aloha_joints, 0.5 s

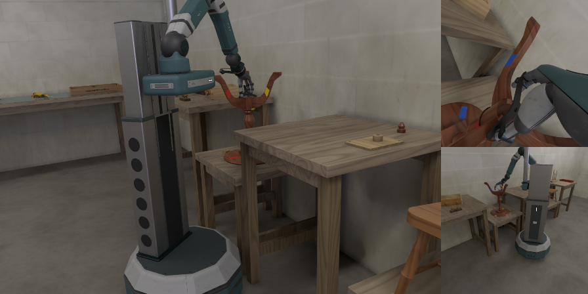R joints -84 41 114 -18 0, 110 574 928, 2 12 -99, 11 99 13, 85, tips 11 -5 123, 24 95 126, 6 96 126. Torso joints 706. Base. Camera 922 -1226 1154, -47 85 -26, 88 47 -6
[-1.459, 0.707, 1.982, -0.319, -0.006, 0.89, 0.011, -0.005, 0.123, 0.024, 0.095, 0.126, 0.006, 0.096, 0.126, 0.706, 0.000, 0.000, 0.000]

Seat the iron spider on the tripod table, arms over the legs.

[-1.445, 0.686, 2.003, -0.335, 0.001, 0.79, 0.029, 0.005, 0.125, 0.024, 0.095, 0.126, 0.006, 0.096, 0.126, 0.705, 0.000, 0.000, 0.000]
